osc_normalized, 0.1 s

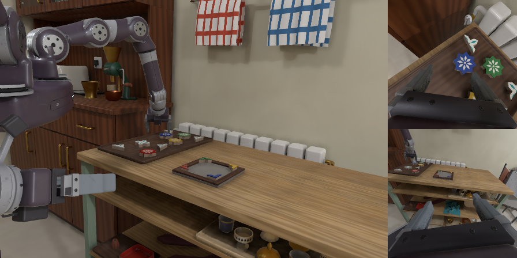R 247 -330 910, 70 66 -26, 71 -64 28, 94. L 439 540 809, 8 58 -81, 99 -12 1, 90. Base. Camera 327 -822 1120, 20 95 -22, 98 -20 4

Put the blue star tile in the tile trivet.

[0.000, 0.000, 0.000, 0.000, 0.000, 0.000, -1.00, 0.019, 0.014, 0.004, 0.000, 0.001, -0.100, -0.91, 0.000, 0.000, 0.000]
